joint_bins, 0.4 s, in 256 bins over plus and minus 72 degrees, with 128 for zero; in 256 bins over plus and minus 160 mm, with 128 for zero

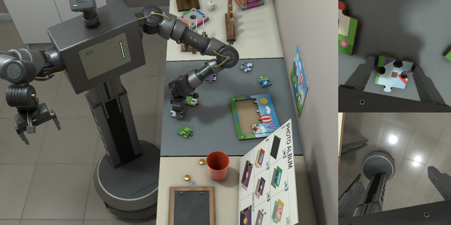R joints -18 141 38 114 -75 46 146, 413 -366 1418, 0 0 -100, 0 -100 0, 110. L joints 64 42 -123 132 -61 -46 38, 237 280 912, -1 0 -100, 71 -71 0, 68. Torso joints 933. Base. Camera 1416 -296 2557, -57 25 -78, 49 87 -8

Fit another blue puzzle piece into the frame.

128 128 128 128 128 128 128 255 128 128 128 128 128 128 128 120 128 128 128 128
